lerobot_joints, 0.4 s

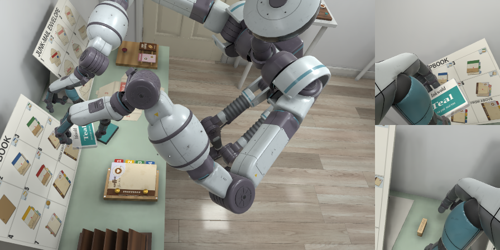R joints 143 50 -116 101 -125 58 -69, 890 -246 866, 23 30 -92, 79 -61 0, 51, tips 21 9 153, 22 107 155, 9 54 92. L joints 108 23 -40 99 38 -92 34, 878 44 1086, 26 -7 -96, -94 21 -27, 62, tips 22 -15 153, 29 -98 155, 6 -98 154. Torso joints 284. Base. Camera 928 509 1773, -41 -42 -81, -84 52 15
{"right_j1.pos": 142.8, "right_j2.pos": 49.5, "right_j3.pos": -116.3, "right_j4.pos": 101.5, "right_j5.pos": -124.8, "right_j6.pos": 58.0, "right_j7.pos": -68.6, "right_grip.pos": 43, "right_thumb_x.pos": 21.4, "right_thumb_y.pos": 9.5, "right_thumb_z.pos": 153.3, "right_index_x.pos": 21.8, "right_index_y.pos": 106.8, "right_index_z.pos": 154.8, "right_middle_x.pos": 8.9, "right_middle_y.pos": 54.1, "right_middle_z.pos": 92.4, "left_j1.pos": 107.5, "left_j2.pos": 23.2, "left_j3.pos": -40.2, "left_j4.pos": 99.1, "left_j5.pos": 38.3, "left_j6.pos": -92.2, "left_j7.pos": 34.3, "left_grip.pos": 53, "left_thumb_x.pos": 22.1, "left_thumb_y.pos": -14.9, "left_thumb_z.pos": 153.5, "left_index_x.pos": 29.3, "left_index_y.pos": -97.7, "left_index_z.pos": 155.0, "left_middle_x.pos": 5.7, "left_middle_y.pos": -98.0, "left_middle_z.pos": 154.5, "t1.pos": 284.0, "forward.pos": 0.0, "left.pos": 0.0, "turn_left.pos": 0.0}

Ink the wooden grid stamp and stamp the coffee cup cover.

{"right_j1.pos": 143.6, "right_j2.pos": 49.1, "right_j3.pos": -117.7, "right_j4.pos": 99.8, "right_j5.pos": -123.6, "right_j6.pos": 56.3, "right_j7.pos": -71.0, "right_grip.pos": 42, "right_thumb_x.pos": 21.5, "right_thumb_y.pos": 9.6, "right_thumb_z.pos": 153.4, "right_index_x.pos": 21.8, "right_index_y.pos": 107.3, "right_index_z.pos": 154.8, "right_middle_x.pos": 9.0, "right_middle_y.pos": 54.5, "right_middle_z.pos": 92.1, "left_j1.pos": 107.6, "left_j2.pos": 23.2, "left_j3.pos": -40.2, "left_j4.pos": 99.1, "left_j5.pos": 38.4, "left_j6.pos": -92.2, "left_j7.pos": 34.3, "left_grip.pos": 40, "left_thumb_x.pos": 23.6, "left_thumb_y.pos": -35.7, "left_thumb_z.pos": 151.4, "left_index_x.pos": 29.8, "left_index_y.pos": -84.2, "left_index_z.pos": 153.4, "left_middle_x.pos": 5.9, "left_middle_y.pos": -91.0, "left_middle_z.pos": 153.3, "t1.pos": 283.6, "forward.pos": 0.0, "left.pos": -0.1, "turn_left.pos": 0.0}
